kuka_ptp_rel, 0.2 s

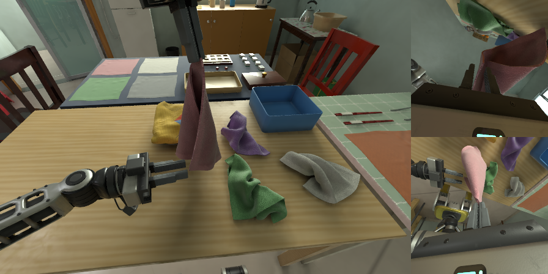R joints 128 -1 -110 57 -43 114 16, 418 -21 1131, -26 -21 -94, 63 -78 0, 2. L joints 25 56 -57 119 144 -26 -88, 343 26 899, 15 -99 -6, 98 16 -14, 23. Torso joints 359. Base. Head -6 46. Camera 120 -8 1234, 69 -7 -72, -10 -99 0

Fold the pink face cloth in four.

R: GRIP(0.1)
L: PTP_REL {A1 1.25, A2 -1.50, A3 -1.62, A4 -0.15, A5 -1.66, A6 1.47, A7 1.35}
